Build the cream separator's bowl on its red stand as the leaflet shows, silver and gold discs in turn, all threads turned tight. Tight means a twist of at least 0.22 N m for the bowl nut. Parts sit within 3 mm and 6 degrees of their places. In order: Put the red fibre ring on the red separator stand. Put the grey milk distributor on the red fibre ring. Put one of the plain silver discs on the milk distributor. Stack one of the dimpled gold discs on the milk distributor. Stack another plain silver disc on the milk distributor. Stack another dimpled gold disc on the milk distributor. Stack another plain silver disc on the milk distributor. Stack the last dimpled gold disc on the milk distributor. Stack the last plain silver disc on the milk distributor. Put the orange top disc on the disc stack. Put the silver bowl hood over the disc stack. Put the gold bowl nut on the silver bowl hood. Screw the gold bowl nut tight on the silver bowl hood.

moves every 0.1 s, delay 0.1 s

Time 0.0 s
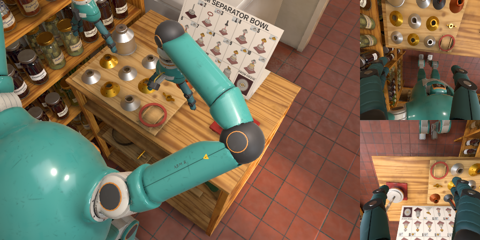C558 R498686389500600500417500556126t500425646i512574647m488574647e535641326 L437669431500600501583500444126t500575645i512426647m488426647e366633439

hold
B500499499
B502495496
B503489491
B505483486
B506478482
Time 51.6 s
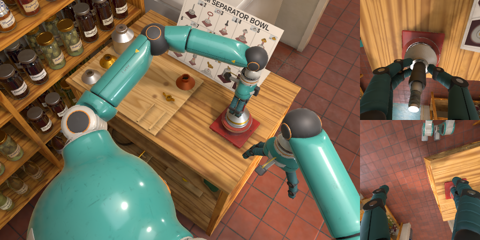C558 R562686326500600500437500578126t500425646i512574647m488574647e578644255 L557722400498600494563506577028t500523645i512478647m488479646e485661421

L500496501t500501500i500498500m500498500
L500492501t500502500i500497500m500497500
L500482500t500503500i500496500m500496500
L499472500t500508500i500492500m500492500
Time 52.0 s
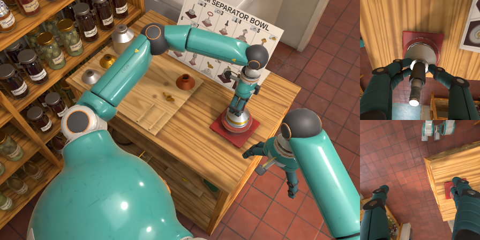C558 R562686326500600500437500578126t500425646i512574647m488574647e578644255 L557719401498600494563506577033t500525645i512475647m488476647e485660421

L496459501t500508500i500492500m500491500e495479494
L488452504e488475497
L470461511500501500500i500497499
L452478519500503500500
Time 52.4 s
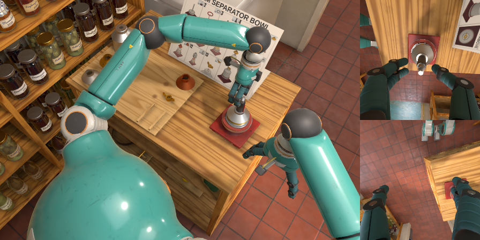C558 R562686326500600500437500578126t500425646i512574647m488574647e578644255 L553702401498600495563505577049t500533645i512468647m488468647e482652419

L442496523500509500500
L440505522500517499500
L440510521500523499500
L440511522500527499500e439509520
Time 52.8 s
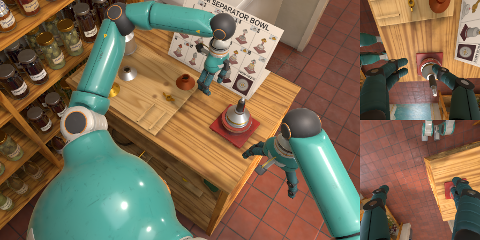C558 R562686326500600500437500578126t500425646i512574647m488574647e578644255 L528700410499600495576504565050t500534645i512467646m488467647e460650431

L440511522500528499500e439509514
L440511522500529499500
L440511522500529500500
L440511522501529500500
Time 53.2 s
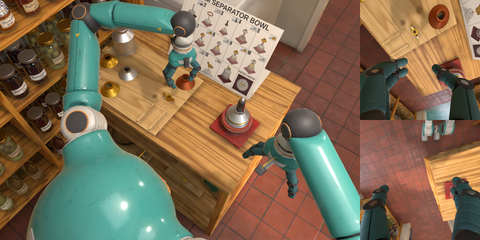C558 R562686326500600500437500578126t500425646i512574647m488574647e578644255 L502705419499600496596502528050t500534645i512467646m488467647e433655437

L440511522501529499500
L440510522500529499500
L440510522500529500500
L441511522501529500500
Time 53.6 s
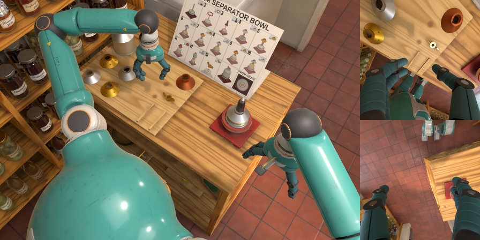C558 R562686326500600500437500578126t500425646i512574647m488574647e578644255 L476710429499600497599500486050t500534645i512467646m488467647e405661433

L441512522501529499500e445515469
L442515521501528499500e450517466
L444521520501528500500e457516465
L446528520501526500500e463513464
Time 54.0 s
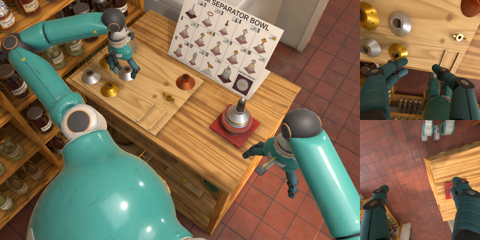C558 R562686326500600500437500578126t500425646i512574647m488574647e578644255 L450716437500600499585499447050t500534645i512467646m488467647e381667419

L457535516501520500500e473510470
L468540512501513500500e482507478
L481535507e491503488
L490526504e497501495
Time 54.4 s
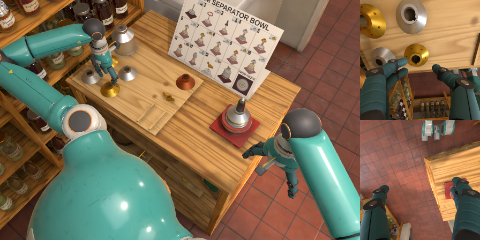C558 R562686326500600500437500578126t500425646i512574647m488574647e578644255 L433731443500600500568500427050t500534645i512467646m488467647e369672406

L496514501
L499505500
L500501500
hold
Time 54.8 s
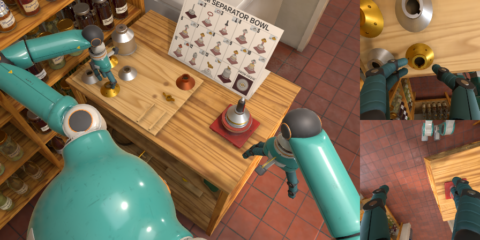C558 R562686326500600500437500578126t500425646i512574647m488574647e578644255 L432737444500600500568500427050t500534645i512467646m488467647e368672404

hold
L501509500t500495500i500505500m500505500
L501518500
L501516500t500495500m500505500
L500510500t500495500i500505500m500505500
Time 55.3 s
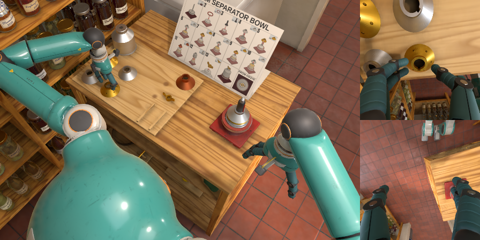C558 R562686326500600500437500578126t500425646i512574647m488574647e578644255 L432741444500600500568500427044t500531646i512470646m488470647e369672405

L500504500500500500500t500495500i500505500m500505500
Lt500495500m500505500
Lt500495500i500505500m500505500
Lt500499500i500500501m500501500
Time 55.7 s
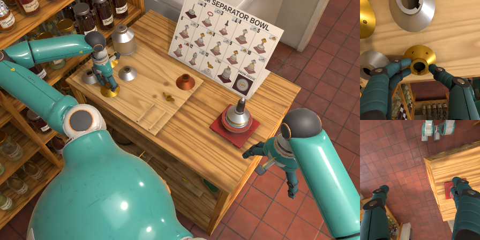C558 R562686326500600500437500578126t500425646i512574647m488574647e578644255 L432743444500600500568500427034t500525646i512475646m488475647e369671405

Lt500494498i500504499m500505499
L500499499
L500488500t500493498i500506498m500506498
L501475500t500494499e498503498
L504459499500497500500e499503500
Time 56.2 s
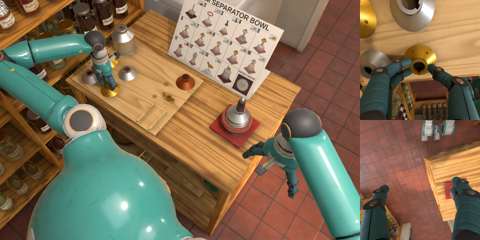C558 R562686326500600500437500578126t500425646i512574647m488574647e578644255 L432741444500600500568500427030t500523645i512476646m488477647e369671405

L509449497500492500500t500493498i500506499m500505499e505499506
L521447493500486500500e513495516
L533451488499481501500t500491497i500507498m500507498e522491526
L545462483499478501500t500490497i500508498m500508498e531487533
